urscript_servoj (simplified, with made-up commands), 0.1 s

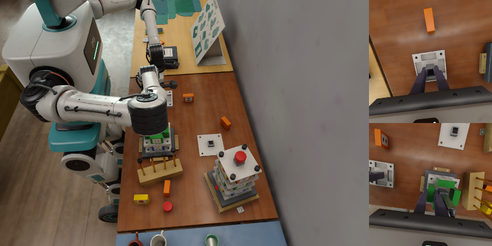R joints 101 25 -116 124 -94 67 -82, 319 -79 120, 0 0 -100, -1 -100 0, 20. L joints 79 42 -109 120 -110 72 81, 339 154 43, -1 0 -100, -3 -100 0, 27. Torso joints 387. Base. Camera 391 -721 931, 5 61 -79, 100 -9 -1
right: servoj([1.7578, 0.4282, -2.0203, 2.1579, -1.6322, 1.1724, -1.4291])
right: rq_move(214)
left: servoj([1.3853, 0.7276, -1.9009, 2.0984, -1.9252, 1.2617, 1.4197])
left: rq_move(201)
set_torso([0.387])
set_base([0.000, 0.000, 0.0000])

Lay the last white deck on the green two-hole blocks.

right: servoj([1.7530, 0.4364, -2.0234, 2.1610, -1.6415, 1.1634, -1.4224])
right: rq_move(185)
left: rq_move(216)
set_base([0.000, 0.000, 0.0005])
